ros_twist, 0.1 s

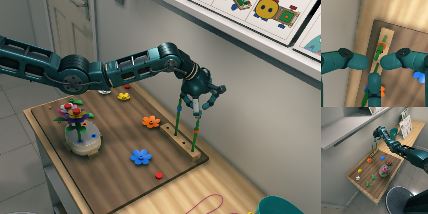R 710 -312 1033, 23 -12 -97, -93 27 -25, 20, tips 0 -18 136, 15 9 136, -16 9 136. Base. Camera 119 -850 1634, 49 62 -61, 82 -58 7

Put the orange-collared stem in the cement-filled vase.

twist: {linear: {x: 0.004, y: -0.002, z: -0.039}, angular: {x: 0.00, y: 0.00, z: 0.00}}
gripper: {position: 0.020}
thumb: {thumb_x: 0.000, thumb_y: 0.000, thumb_z: 0.000}
index: {index_x: 0.000, index_y: 0.000, index_z: 0.000}
middle: {middle_x: 0.000, middle_y: 0.000, middle_z: 0.000}
cmd_vel: {linear: {x: 0.000, y: 0.000}, angular: {z: 0.00}}
